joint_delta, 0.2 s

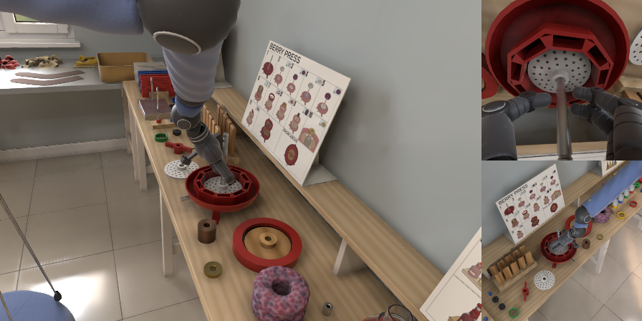R joints 90 47 -124 112 -37 -39 58, 777 -255 873, 52 4 -85, 7 99 9, 31, tips 0 -28 159, 15 26 160, -15 26 160. Torso joints 834. Base. Camera 306 -1027 1452, 48 72 -50, 85 -52 8

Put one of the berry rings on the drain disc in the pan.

R499507504526476479533516t500490503i500512505m500512506
